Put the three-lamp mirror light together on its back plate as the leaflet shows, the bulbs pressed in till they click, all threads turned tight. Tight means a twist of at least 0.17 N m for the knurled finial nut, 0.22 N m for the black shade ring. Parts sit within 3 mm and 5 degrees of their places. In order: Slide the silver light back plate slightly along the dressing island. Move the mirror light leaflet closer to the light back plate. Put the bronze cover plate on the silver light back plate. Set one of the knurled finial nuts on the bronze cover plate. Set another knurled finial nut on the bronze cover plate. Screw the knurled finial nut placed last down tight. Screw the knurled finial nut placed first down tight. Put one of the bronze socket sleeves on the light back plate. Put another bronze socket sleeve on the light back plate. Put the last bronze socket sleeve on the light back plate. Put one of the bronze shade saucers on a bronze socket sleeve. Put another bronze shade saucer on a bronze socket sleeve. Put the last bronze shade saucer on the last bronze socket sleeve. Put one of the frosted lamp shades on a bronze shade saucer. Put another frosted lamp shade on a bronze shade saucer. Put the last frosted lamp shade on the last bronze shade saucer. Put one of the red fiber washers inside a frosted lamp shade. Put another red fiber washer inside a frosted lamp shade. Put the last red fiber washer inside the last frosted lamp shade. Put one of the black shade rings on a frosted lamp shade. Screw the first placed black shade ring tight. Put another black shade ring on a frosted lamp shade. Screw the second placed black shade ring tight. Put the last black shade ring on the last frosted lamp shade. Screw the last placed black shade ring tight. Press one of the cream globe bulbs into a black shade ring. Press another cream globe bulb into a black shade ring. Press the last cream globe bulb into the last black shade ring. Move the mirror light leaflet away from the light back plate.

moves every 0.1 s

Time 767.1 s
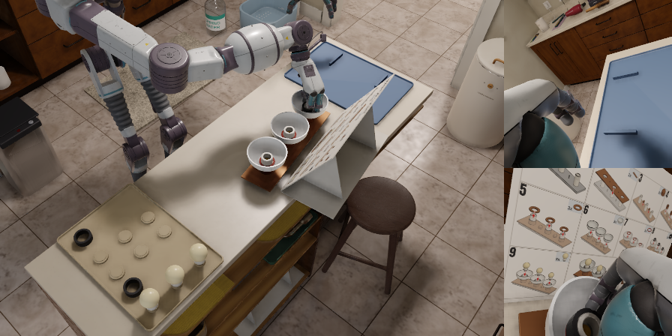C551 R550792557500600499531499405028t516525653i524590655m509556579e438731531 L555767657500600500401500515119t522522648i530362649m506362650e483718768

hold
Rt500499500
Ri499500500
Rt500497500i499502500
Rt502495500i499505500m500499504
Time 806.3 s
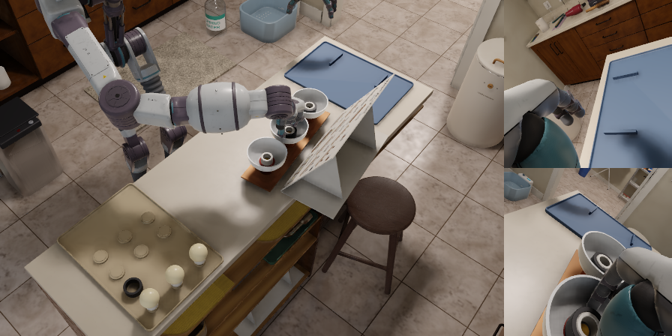C551 R530791528501600499557500582033t521521653i522595655m509555593e406741504 L555767657500600500401500515119t522522648i530362649m506362650e483718768

R501500501501469501500i500495500
R501500501500505501500t500504500i500499500
R500499500499534501500t499502500i500499500e467497475
R498500499500543500500t500506499i501495499m500500498
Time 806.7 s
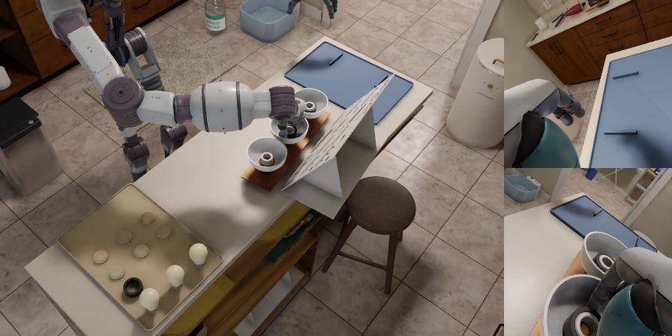C551 R530792528499600499560501580029t520523653i522592655m509555593e408739504 L555767657500600500401500515119t522522648i530362649m506362650e483718768

R498498500501542499500t501509499i501491499m500499496e464491475
R499501501501540499500
R500500501500537499500t502507499m500500496
R500500502500536499500t502509499i502489498m500500496e483502490
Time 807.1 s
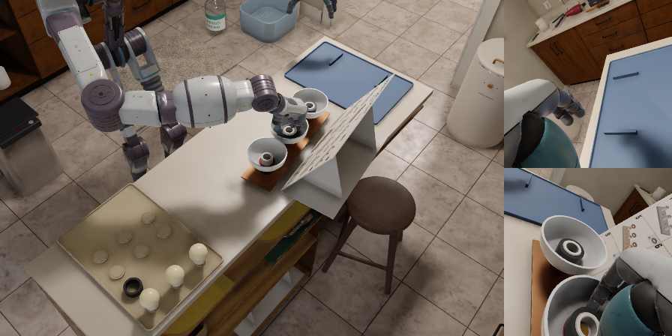C551 R530792528499600500591501542027t520525653i522591655m509554588e396735496 L555767657500600500401500515119t522522648i530362649m506362650e483718768

R499500501500536499500i501490498m500500496e488521498
R499500501500538499500m500500496e493524502
R500500501500539500500
R501500501499541500500t502508499m500500496
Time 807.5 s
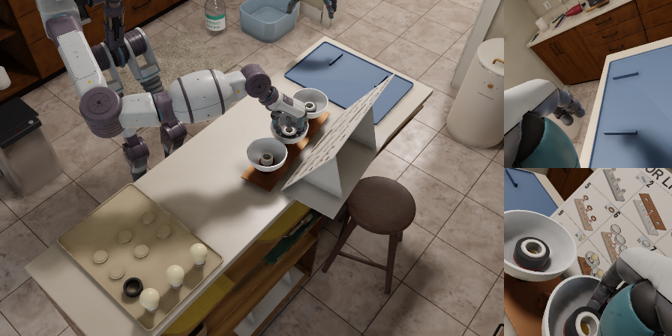C551 R530792528499600501599501484027t521525653i522592655m509554583e394741496 L555767657500600500401500515119t522522648i530362649m506362650e483718768

R501500501499545500500
R500500501499548500500m500501497e524506516
R501500501499551500500
R501500501498554501500t501505499i501493499e541505529
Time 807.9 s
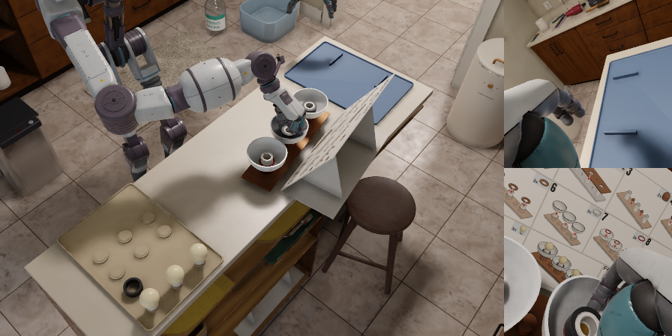C551 R530792528500600502566501425028t521525653i522591654m509555580e402744502 L555767657500600500401500515119t522522648i530362649m506362650e483718768

R501500501498556501500t500501500i500499500m500499501
R501500501497549501500t499500500i500501500
R501500501498530501500e527501524
R501500500498505501500t501500500i500501500
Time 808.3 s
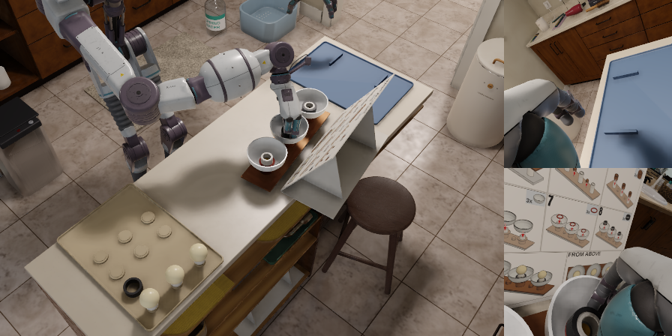C551 R530792528501600501517501401030t520524653i522593655m509554581e417748514 L555767657500600500401500515119t522522648i530362649m506362650e483718768

R500500499499476501500t501499500i500501500
R498501499500455501500t501497500i500503500e466493469
R498500499500446500500
R498499500501446499500e458493468
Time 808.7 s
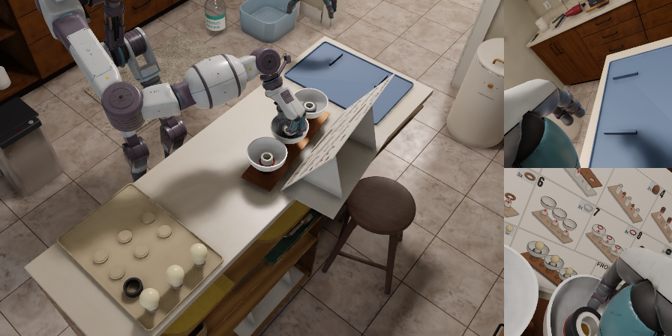C551 R530792528499600499570500429032t521522653i522595654m509554581e406744505 L554767657500600500401500515119t522522648i530362649m506362650e483718768

R499499501502448498500
R500500500502451498500t500498500m500500501e470485478
R500500500502455499500t500498500i500499500m500500503
R499499499502459499500t500497500
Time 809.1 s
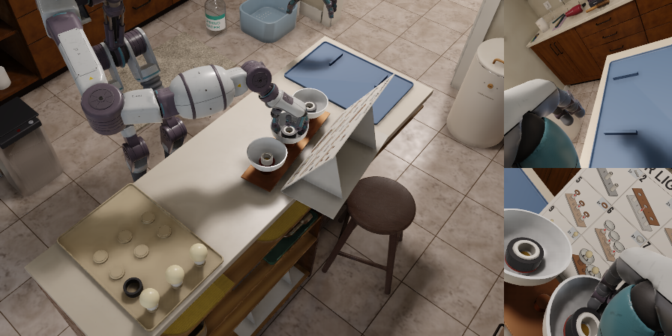C551 R530792528499600498599501488034t521520653i522596654m509554583e395738496 L555767657500600500401500515119t522522648i530362649m506362650e483718768

R499501500503462499500t500499500m500500504
R500500498502463499500m500500504
R500500499502463499500e506503504
R500500500502463499500m500500501
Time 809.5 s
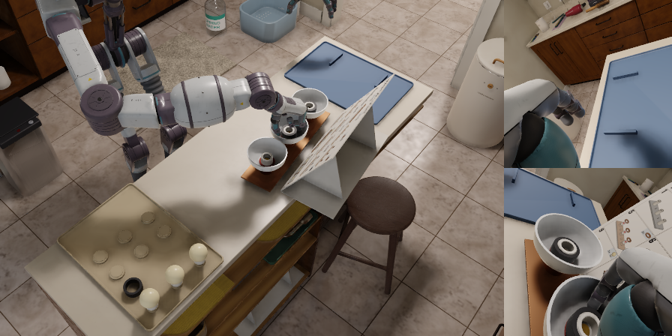C551 R530792528500600499592500540034t521520653i522595654m509554587e395739496 L555767657500600500401500515119t522522648i530362649m506362650e483718768

R501500500501462500500
R501500500501460500500
R501500500501458500500t500503500i500498500m500500506
R500500500501454501500t500505500i500496500e544494529
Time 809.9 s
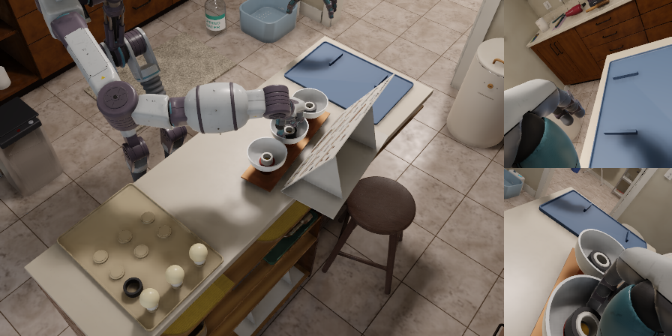C551 R530792528501600500555500584032t521521653i522594654m509554590e405742503 L555767657500600500401500515119t522522648i530362649m506362650e483718768

R500500501501460501500t500505500i500496500
R501499501500493501500t500505500i500501500
R500500501500528502500t500502500i500499500e474497480
R498499500500543501500t500506499i500495500m500500498
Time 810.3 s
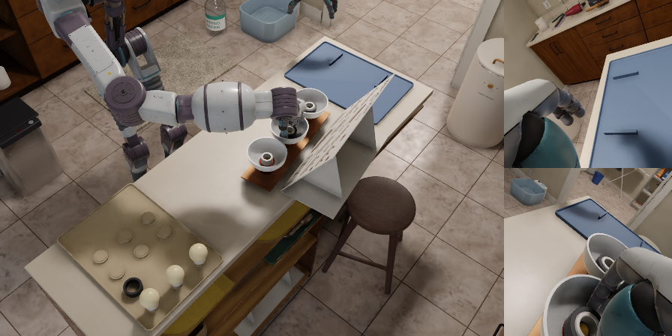C551 R530792528499600499556501583030t520523654i522593655m509554592e409740505 L555767657500600500401500515119t522522648i530362649m506362650e483718768

R498499500500542500500t502510498i501491499m500499496e462493473
R499500501500540499500i501491499
R500500501501538499500t501509499i501489498m500500496
R500500501501537499500m500500496e480497489
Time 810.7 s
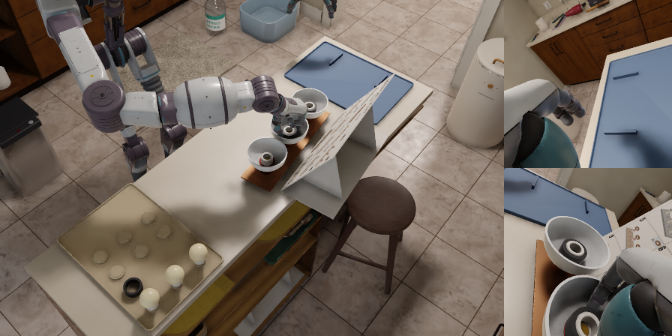C551 R530792528499600500592501540026t520525653i522591655m509553587e397736496 L555767657500600500401500515119t522522648i530362649m506362650e483718768

R500500501500536499500m500500496e486515497
R500500501500537499500m500500496e492523502
R500501501500539499500
R500500501499541500500m500500496
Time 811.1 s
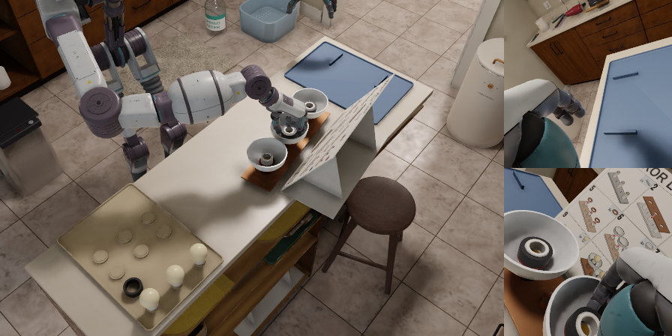C551 R530792528500600501599500488026t520526653i522591654m509553583e394742496 L555767657500600500401500515119t522522648i530362649m506362650e483718768

R500500501499544500500
R500501500499547500500
R501500500499550500500m500502498e531507521
R501500500498553501500t502507499i501492499m500501499
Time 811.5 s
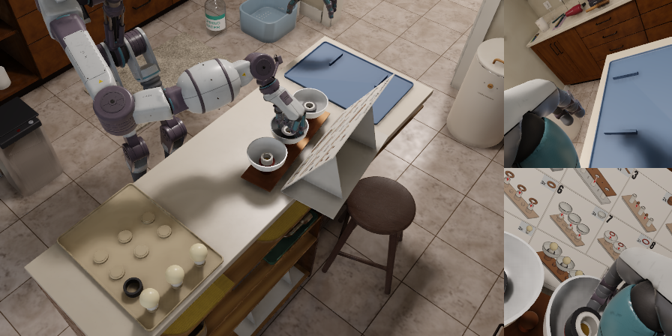C551 R530792528500600502570501429027t521525653i522591654m509555579e401745501 L555767657500600500401500515119t522522648i530362649m506362650e483718768

R501500500498555501500t500503500i500497500e545505534
R501500500498554501500t499500500i500501500m500499501
R501500501498537501500i500501500m500499501
Rt500500499i500501500
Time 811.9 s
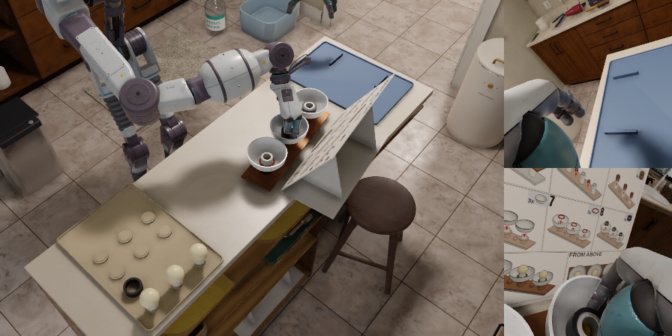C551 R530792528501600501517501401029t519524653i522593655m509554580e416748514 L555767657500600500401500515119t522522648i530362649m506362650e483718768

Rt501499500i500501500
Rt501497500i500503500
Rt501497500
R500500500t500498500i500501500m500500501
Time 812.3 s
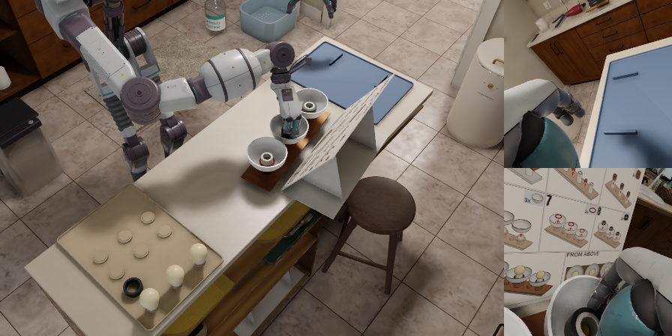C551 R530792528500600500516500401033t520521653i522596655m509554580e417748515 L555767657500600500401500515119t522522648i530362649m506362650e483718768

R500500500500490500500m500500506
R500501500500469500500t501499500m500500506e475493476
R499501499500451500500
R497500499501444500500t500498500m500500502e455490463
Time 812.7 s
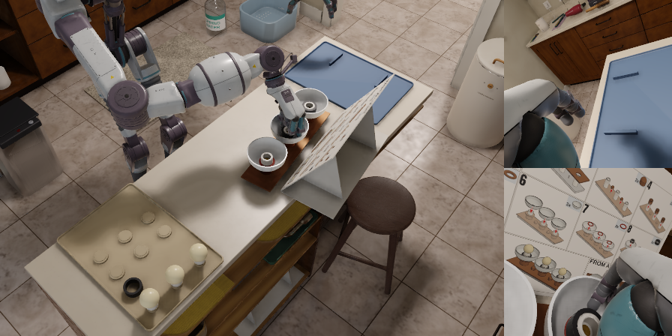C551 R530792528499600499560500420032t521521653i522595655m509553586e409746507 L555767657500600500401500515119t522522648i530362649m506362650e483718768

R498500500502444499500m500500502
R499499500502448498500i500501500e465486474
R500499500502452498500
R500499500502457499500e482489487
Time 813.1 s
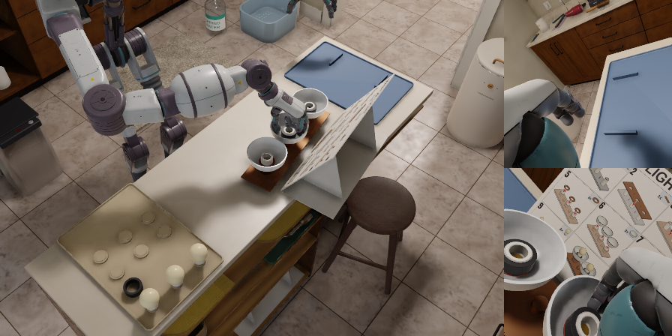C551 R530792528499600498596501472033t521520653i522595655m509553588e396740497 L555767657500600500401500515119t522522648i530362649m506362650e483718768

R500501500503461499500m500500502
R500500499502463499500
R500500499502463499500
R500500500502463499500e508500504
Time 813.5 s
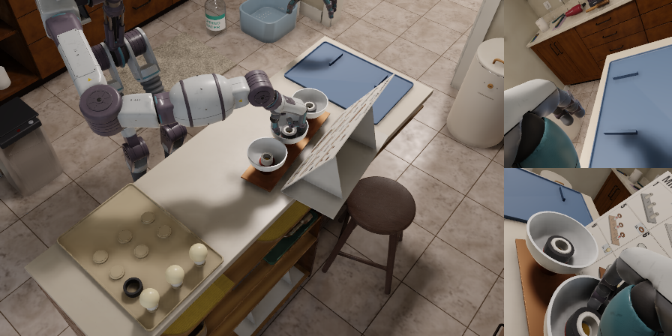C551 R530792528499600498597501526033t521520653i522595655m509553590e394739496 L555767657500600500401500515119t522522648i530362649m506362650e483718768

R500500500502463500500
R501499499501462500500e522502513
R501500500502459500500
R501500500501457500500t501501500i500499500m499501503
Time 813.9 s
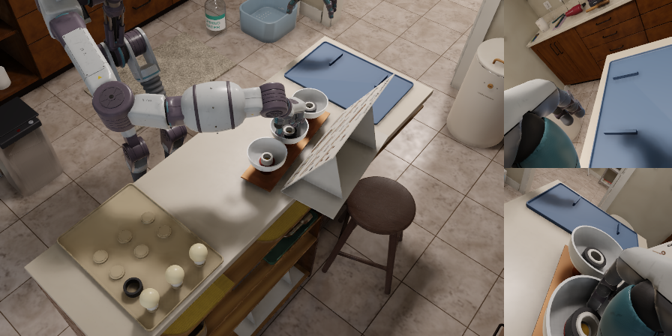C551 R530792528501600500563500577034t521520653i522595655m509553590e402740501 L555767657500600500401500515119t522522648i530362649m506362650e483718768

R501500501501453501500t500505500i500495500
R501499501500453501500
R501499501500481501500t500504500i500495500m500500501
R500500501500519501500t500499500i500499500
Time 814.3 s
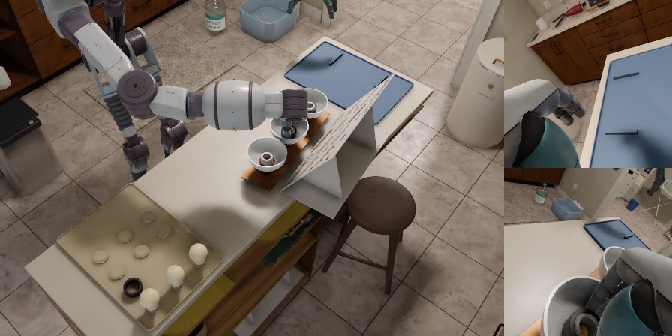C551 R530792528501600500523500597030t522522653i522591655m508554592e418739511 L555767657500600500401500515119t522522648i530362649m506362650e483718768

R498500500500541501500t500504500i500497500m500500499
R497499499500545500500t501508499i501493499m500500496
R499499500501544499500t501510499i501491499
R501500501501542499500t501507499i501490498m500500496
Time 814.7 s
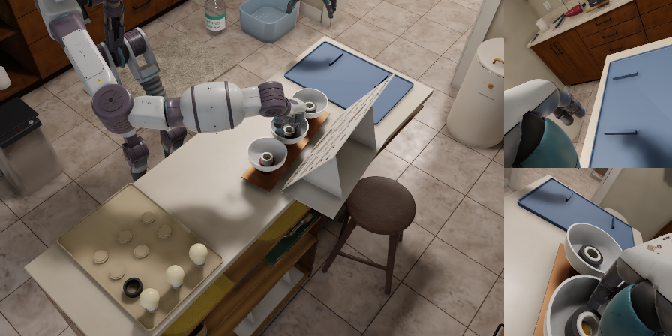C551 R530792528499600500579501562028t521525653i522592655m508554589e402743501 L554767657500600500401500515119t522522648i530362649m506362650e483718768

R500500501500539499500m500500496e474503486
R500500501500538499500m500500496
R500499500500538499500m500500496
R500499500500538499500m501500496
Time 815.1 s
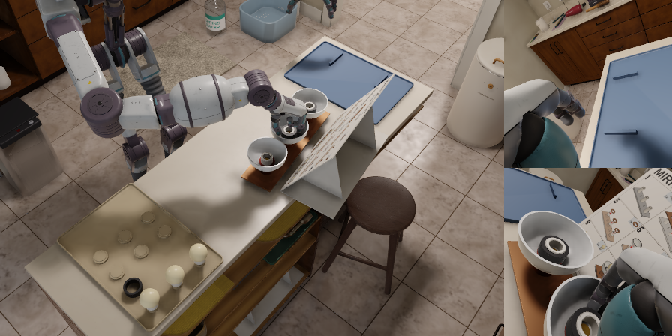C551 R530792528499600500599501512028t521524653i522591654m508554584e394742497 L555767657500600500401500515119t522522648i530362649m506362650e483718768

R500499501500539499500
R500500501499541500500m500500496
R500500500499544500500
R500500500499547500500
